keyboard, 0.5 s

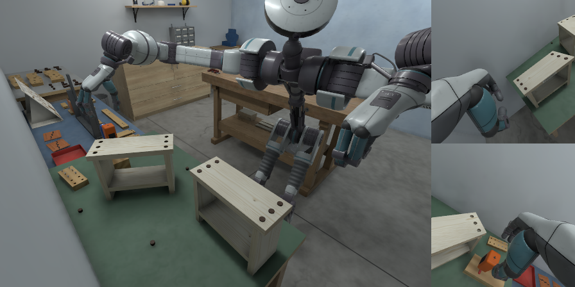R -441 350 808, 0 100 0, -73 0 -68, 75, tips 22 10 154, 30 106 155, 6 106 155. L 292 291 386, 0 100 0, 81 0 58, 6, tips 24 -39 133, 26 -78 136, 9 -54 93. Base. Camera 646, 0 53 85, 100 0 0

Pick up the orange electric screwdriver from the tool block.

R> a1 f28 w1 e2 L> x1
